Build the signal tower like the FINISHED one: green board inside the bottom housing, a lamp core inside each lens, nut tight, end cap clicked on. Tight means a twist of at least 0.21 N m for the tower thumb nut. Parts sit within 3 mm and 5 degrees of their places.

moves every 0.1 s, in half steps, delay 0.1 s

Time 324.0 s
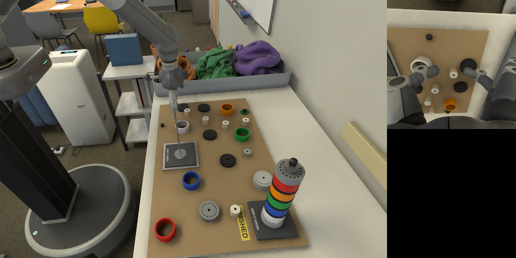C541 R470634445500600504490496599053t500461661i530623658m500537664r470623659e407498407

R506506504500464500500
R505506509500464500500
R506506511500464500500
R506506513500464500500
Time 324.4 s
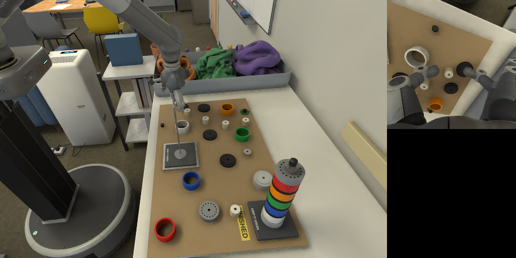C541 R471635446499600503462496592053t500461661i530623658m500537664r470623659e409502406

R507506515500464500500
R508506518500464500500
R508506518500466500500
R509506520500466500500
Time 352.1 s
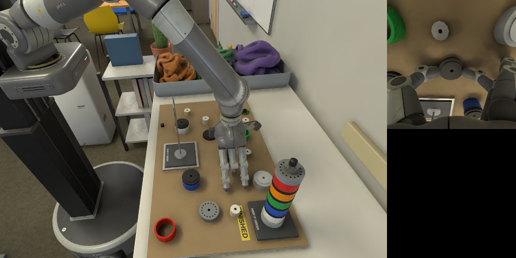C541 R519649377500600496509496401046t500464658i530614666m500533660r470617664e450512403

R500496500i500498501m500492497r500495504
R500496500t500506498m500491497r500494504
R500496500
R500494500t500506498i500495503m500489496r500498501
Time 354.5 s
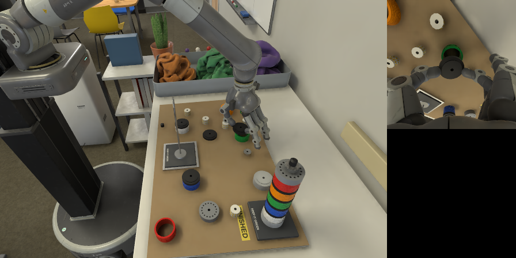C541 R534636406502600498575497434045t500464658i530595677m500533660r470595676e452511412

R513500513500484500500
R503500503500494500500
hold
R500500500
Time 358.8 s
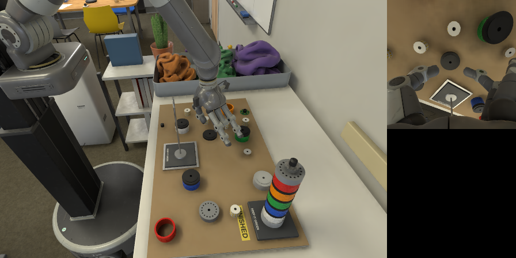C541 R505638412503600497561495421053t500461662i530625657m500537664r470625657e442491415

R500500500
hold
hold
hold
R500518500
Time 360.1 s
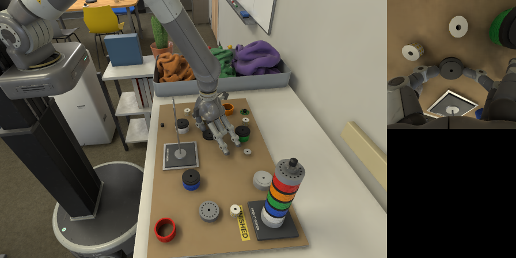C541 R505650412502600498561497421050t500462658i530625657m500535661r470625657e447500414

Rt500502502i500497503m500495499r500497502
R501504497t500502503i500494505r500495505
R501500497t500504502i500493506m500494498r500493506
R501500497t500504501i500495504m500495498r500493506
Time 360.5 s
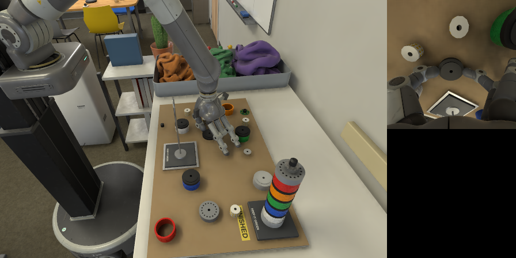C541 R505650412502600498562497421049t500461659i530621660m500534661r470622660e447500414

R501500497t500505499i500495504
Rt500506497i500495503m500495498
R500500500i500496503r500498501
R500498500i500496502r500498501
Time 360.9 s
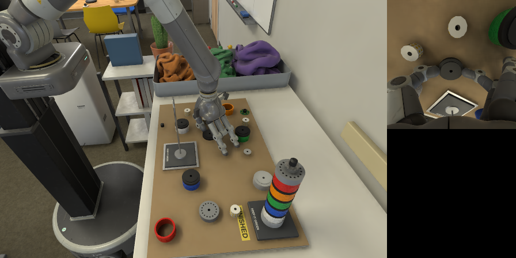C541 R505649412502600497561496421047t500462659i530615665m500533660r470616664e447499415

R500498500t500504498r500498501
R500496500t500504498i500497502m500493498r500497502
Rt500505498i500497502r500496503
R498496501i500496503m500492497r500494504
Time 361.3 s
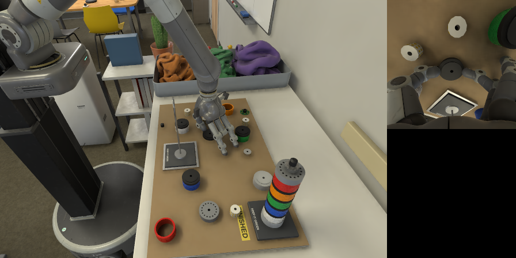C541 R505649412503600497561496421047t500463658i530612666m500534661r470613666e446499415

Ri500495504m500491496r500494504
R500494500t500506498i500494504m500490496r500494503
R502494499i500494504m500489496r500494503
Rt500507498m500488496r500494503
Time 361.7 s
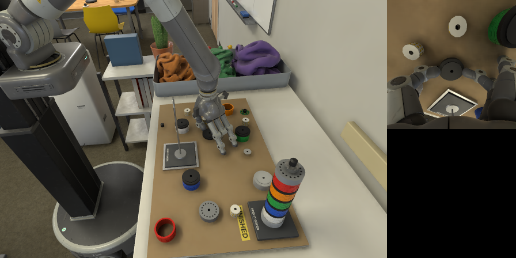C541 R505648412502600497561496421047t500463658i530607670m500534661r470607670e446498415

R500498500i500496502m500487495r500494503
Rt500508497i500496502r500494503
Ri500496502r500495503
R500496500i500495502r500496502
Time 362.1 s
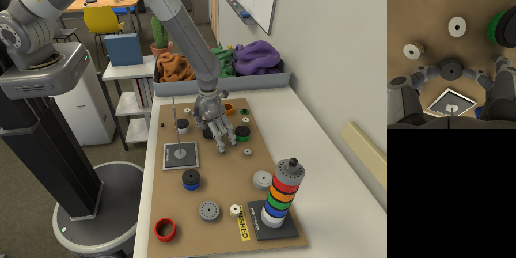C541 R505648412502600497561496421046t500464658i530601674m500533660r470599674e446498415

R497484499500496500500
R492470496500490500500i500496502r500498501
R485462492500478500500
R480462492501468502500
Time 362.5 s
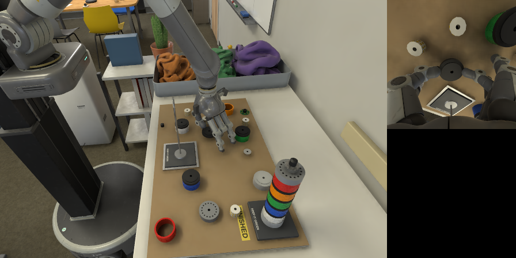C541 R504643411503600497566496425046t500464658i530596676m500533660r470596676e443493413

R484466495501464502500
R489470499500464500500
R494474506500464500500
R499478511501464502500
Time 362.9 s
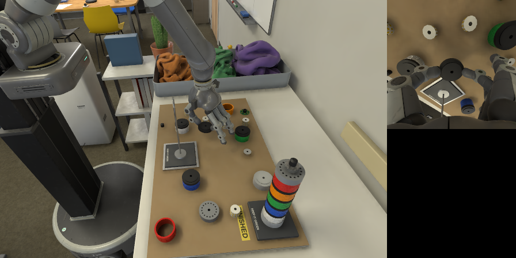C541 R501636410503600498582496443046t500464658i530595676m500533660r470595676e439489410

R506484519501464502500
R511490522500464500500
R518494530500462500500
R522498535501464502500
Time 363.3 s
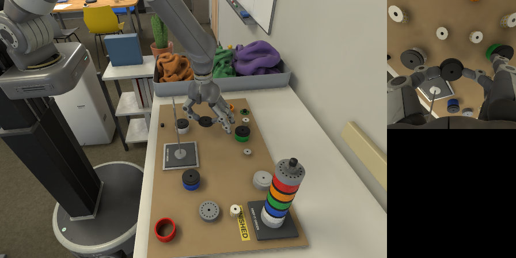C541 R502633415504600499596496472046t500464658i530595676m500533660r470595676e437488409

R527504542501464502500
R532508546500464500500
R539512553499464498500
R542514558500464500500
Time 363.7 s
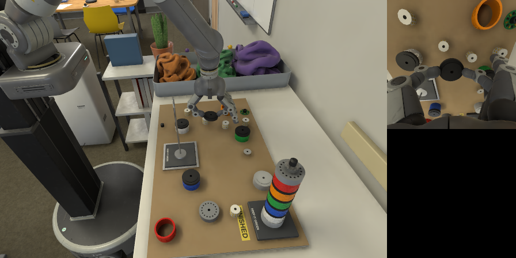C541 R509634424503600500600497500046t500464658i530595676m500533660r470595676e442493411

R542512558500464500500
R539510554500464500500
R536506551500464500500e521534512
R534506546499464498500e520532508
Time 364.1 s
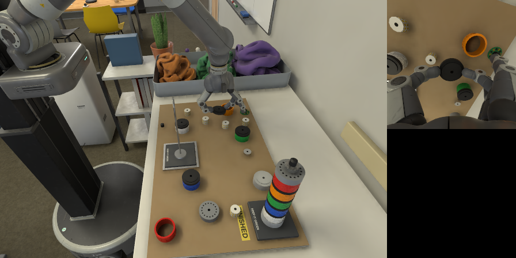C541 R518636437502600501596497529046t500464658i530595676m500533660r470595676e448501415

R532504544501464497500
R528500541500466500500
R523498532500468500500
R519498525501474497500
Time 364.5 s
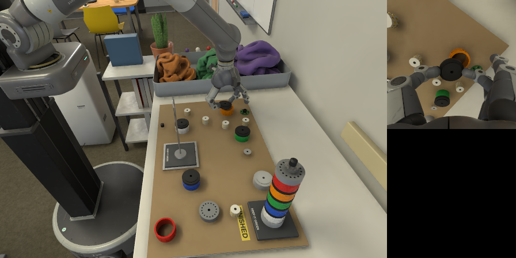C541 R524637447502600501584498554046t500464658i530595676m500533660r470595676e451507418

R509498514499486498500
R504498505
R500500500500500500500
R499502498
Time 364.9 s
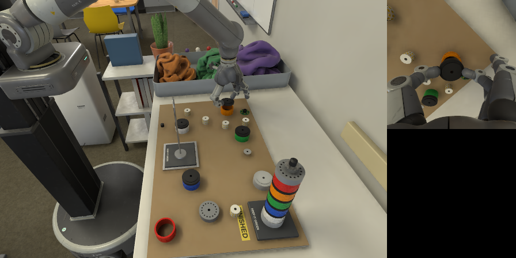C541 R526636449503600501579497561046t500464658i530595676m500533660r470595676e452508419

hold
hold
hold
R499514498509500495500
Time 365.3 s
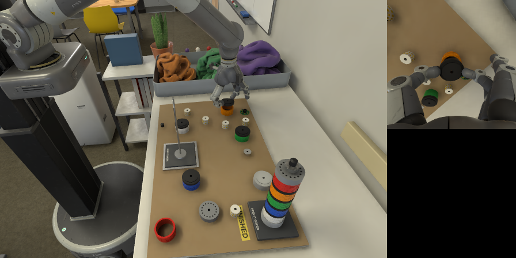C541 R526637449503600502579497561046t500464658i530595676m500533660r470595676e452508419

R497526497514498491500
R497526497512500492500
R498520501507500496500t500505498i500499500m500490496r500499500
Rt500502500i500499500m500497499r500499500
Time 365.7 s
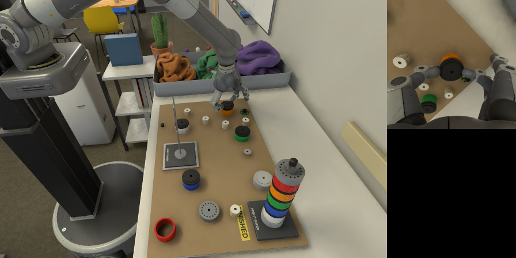C541 R526641449508599509578488561046t500464658i530595676m500533660r470595676e451510413

R500504500t500499501i500501500m500501500r500501500
Rt500498504i500501500m500502501r500501500
Rt500497505m500503502
Rm500503503
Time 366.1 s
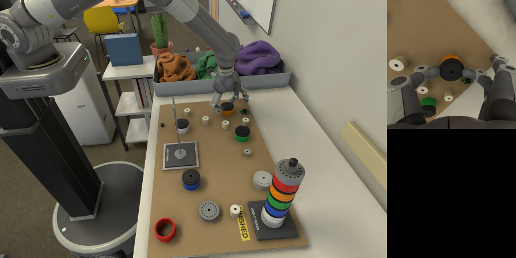C541 R526642449508599510578488561049t500462660i530596676m500534661r470596676e452510413

Rt500500499m500502502
Rt500501499i500511494m500502503r500511494
Ri500517490m500501502r500517491
R500498500i500521487r500523486
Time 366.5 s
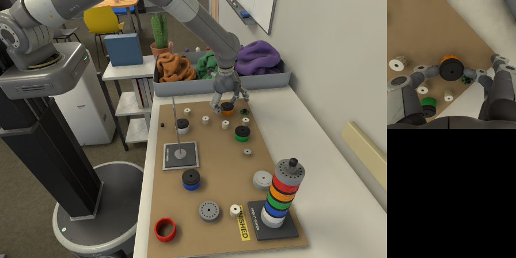C541 R526642449508599510578488561053t500462661i530600674m500538664r470600674e452510413

Rt500499501i500516489
R499496498i500512491r500509493
R497496499i500507494r500506495
R498492501t500499500i500505495r500505496
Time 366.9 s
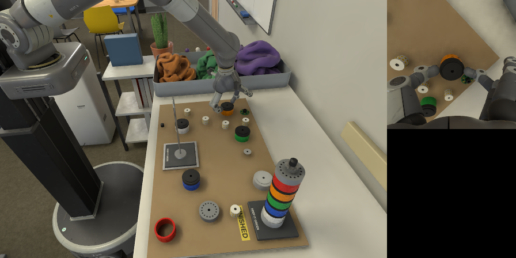C541 R526642449508599510578488561054t500461663i530621660m500538665r470619662e451509412

R500488500i500503497
R500482500i500503498r500503497
R500478500r500503497
R500484500
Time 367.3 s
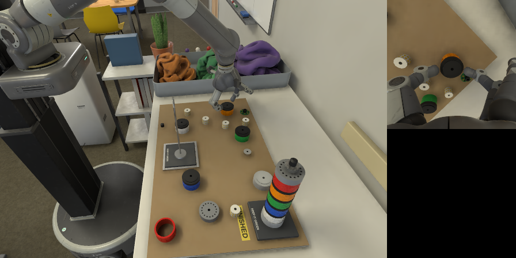C541 R526638449508599510578488561054t500460663i530625657m500538665r470621660e450507412

Rr500505496
hold
R500500500r500503497
R502498499t500502497m500496495
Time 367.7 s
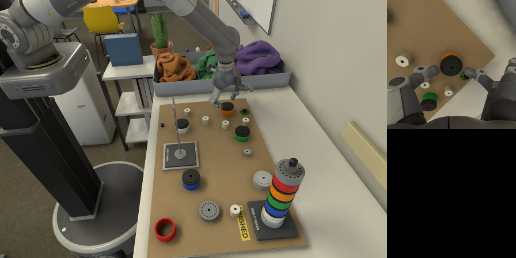C541 R526637449508599510578488561054t500460662i530625657m500538665r470625657e450507412

R512492498494496496500t500512495m500488495
R524486496487490492500m500488496
R547488495482488491500m500490498
R566496495482486489500
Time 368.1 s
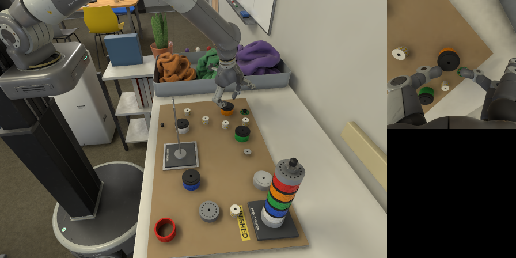C541 R532635448512599502574489567033t500471658i530625657m500527660r470625657e451506417

R570508496479486488500t500502500m500496500
R566514497479486488500t500504501m500499500
R549518501482488489500t500506500i500499501m500497499r500498502
R527518499486490490500t500502500i500500499m500499500r500500501
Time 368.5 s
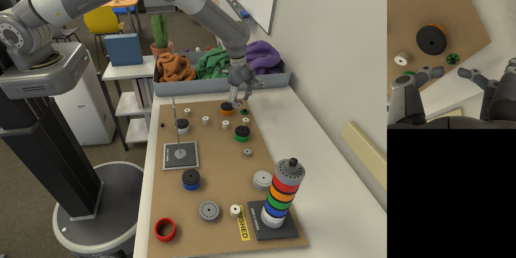C541 R546638447520598490566494575026t500474658i530625657m500523660r470625657e455515428

R512512498492494494500i500499500m500497499
R502504499497498497500t500502499i500497503m500493498r500496503
R500502500t500500499i500503498m500498500r500499500
Rt500500501i500504497m500501501r500502498
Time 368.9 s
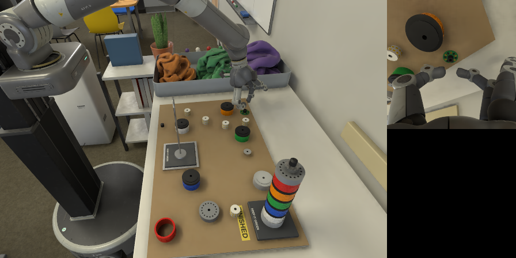C541 R547640447523596487564495577019t500476657i530621661m500518659r470619662e455515430

Rt500500501i500504496r500503497
Rm500503501r500503497
Rr500503497
Rr500506494
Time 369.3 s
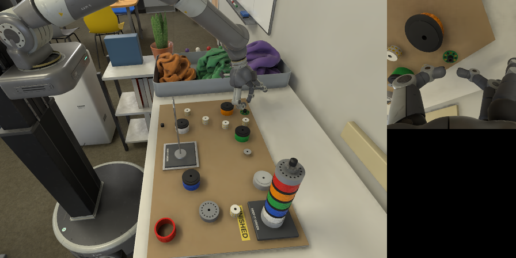C541 R547640447523596487564495577023t500476658i530624657m500522660r470618663e455515430

R500502500
R500514500r500507494
R498528501
R498534501r500503497
R501532502m500499500r500503497
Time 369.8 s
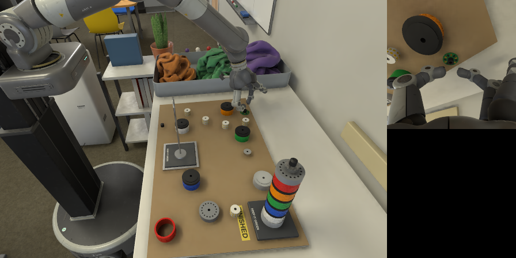C541 R547643447523596487564495577023t500476658i530625657m500522660r470622660e456518430

R501528502t500502499i500498502m500496499r500500499
R500522500t500501500i500500501m500499500r500504496
R499514498t500502499i500498502m500497499r500503497
Rt500501500i500501499m500501500r500503497
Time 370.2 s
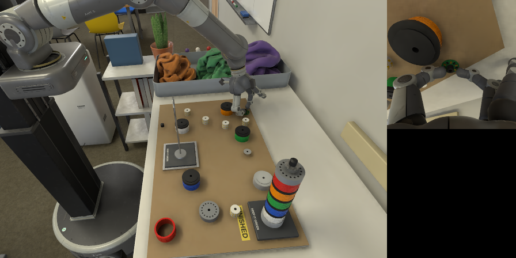C541 R547649448523596487564495577020t500477658i530624657m500520660r470619662e457522431

R500502500t500503501m500496501r500505495
Rt500503501m500496501
Rt500504501i500503497
Rt500499501m500495500
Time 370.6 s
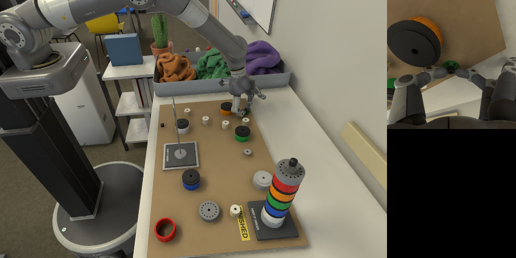C541 R547650447523596487564495577015t500479657i530622660m500518660r470619662e457522431

Rt500500499i500502498m500498498r500505496
Rt500501499i500499501m500495497r500501499
Rt500502499i500494505r500496503
Rt500503500i500492507m500495498r500492506
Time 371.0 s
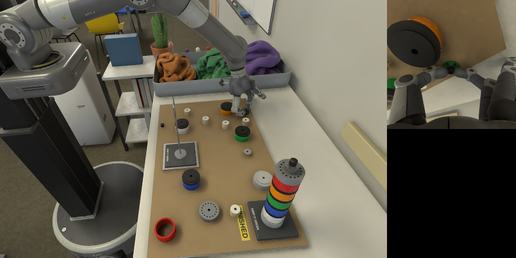C541 R547650447523596487564495577012t500480657i530620662m500515660r470618663e457522431

R500500500i500491507r500493505
R500498500t500503499i500492505r500496503
Rt500503499i500495503m500495498
Ri500499501m500497499r500502498
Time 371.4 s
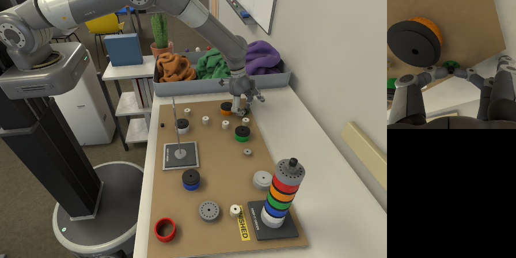C541 R547650447523596487564495577011t500480657i530610669m500515660r470607671e457522431

R500498500t500501500i500498501m500498499r500505497
Ri500499500r500506496
Ri500502498r500508494
Ri500501499r500507495
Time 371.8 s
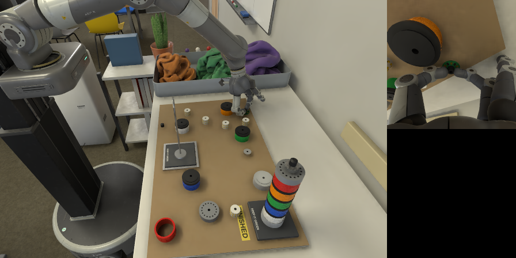C541 R547649447523596487564495577012t500480658i530607670m500515660r470611669e457522431

hold
R500496500t500502499i500501500r500500499
R500480500r500501499e497490492
R497462497
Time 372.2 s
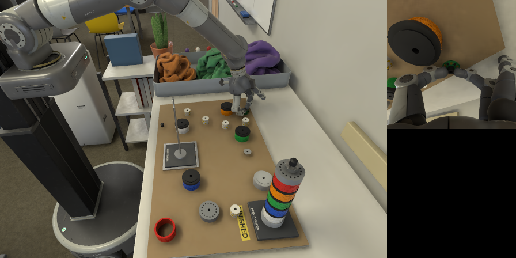C541 R547648447523596487564495577012t500480658i530611668m500515660r470614666e457521431

R480446479i500501499r500497502
R464436461502498499500i500503498r500496502
R451432449
R448432444502498499500i500501499r500498501
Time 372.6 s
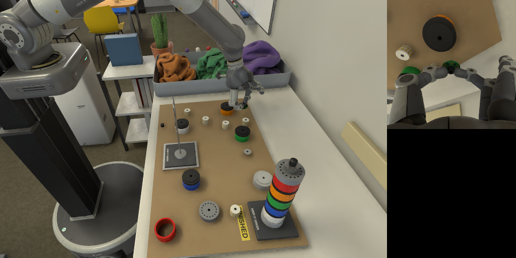C541 R542636442524596488563494578012t500480658i530613667m500515660r470612667e453510426

R446432444i500501499m500497499r500498501
R446434444501498502500t500503499m500496499r500497502
R445434442501496502500i500497502r500495503
R444436441i500495504m500495498r500495504
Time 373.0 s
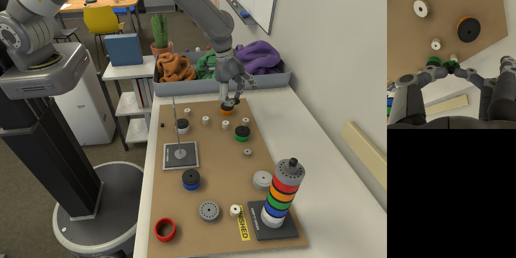C541 R530621429525596489561493579011t500481658i530614666m500515660r470609668e442492417

R444436441t500504499i500494504r500494504
R443438443503500501500r500494504e435444456
R442438441503498501500i500499500
R442440439t500503498i500498501r500497502
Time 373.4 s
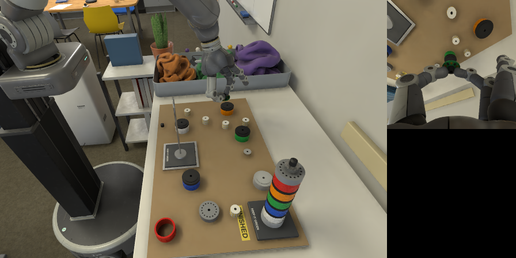C541 R517607416526596491560492580011t500481658i530607670m500515660r470603672e428478408

R441440442i500497502r500498501
R441440444501498502500i500495503
R437442443502498499500
R434444442502498499500
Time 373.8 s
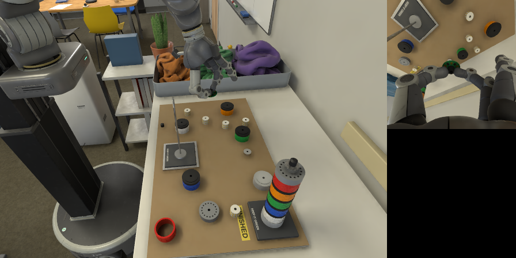C541 R504594403526596491559491581011t500481658i530604672m500515660r470600674e411467403

R428448448503498501500
R424456454503498501500
R424472456503498501500
R428488461
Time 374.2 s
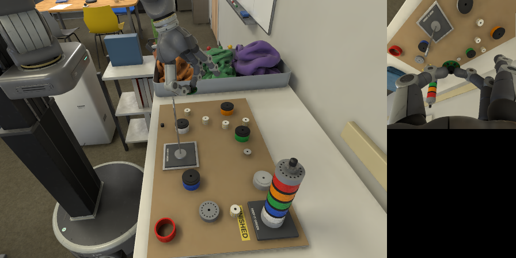C541 R488583392527596493557490581011t500481657i530603673m500515660r470600674e393458403

R444504470500498500500
R464514480500498500500i500499500m500496498
R484512489t500502499i500501499m500497499r500503498
Ri500504497r500506496
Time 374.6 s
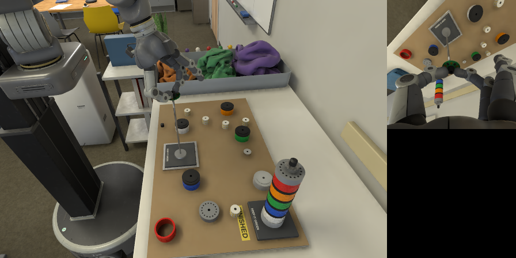C541 R477585386528596494556489582011t500481657i530602673m500515660r470601674e384455405

R500500500i500506496r500507496
Ri500506497r500507496
hold
hold
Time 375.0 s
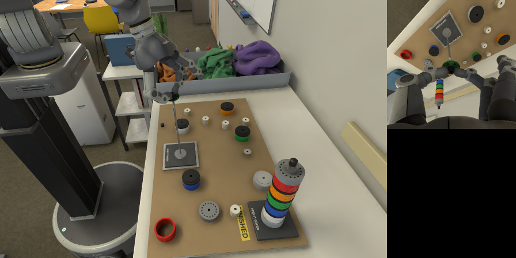C541 R477585386527596494556489582011t500481658i530609669m500515661r470608670e384455405

R500502500499500503500
R501502502497500505500i500501499r500501499
R501506502
R500508500
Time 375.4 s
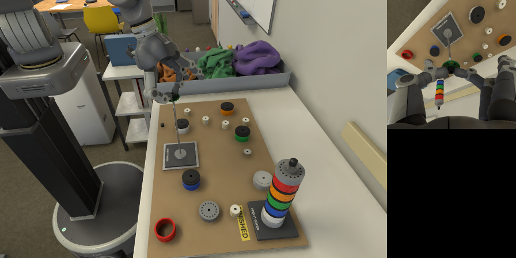C541 R477585386525596493556491582011t500481658i530610669m500515661r470609669e385455405

R498510501
R500512500
R500508500
hold
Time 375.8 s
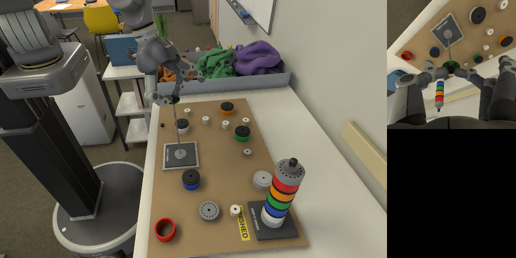C541 R477588386525597493556492582011t500481658i530611668m500515661r470610668e386456404

hold
hold
hold
Re504498513
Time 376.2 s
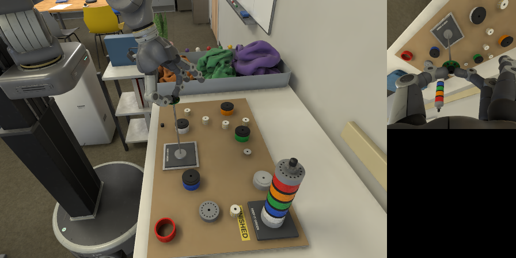C541 R477587386525597493556492582011t500481658i530611668m500515661r470610668e386456404

hold
Re507498521
hold
Re506496519
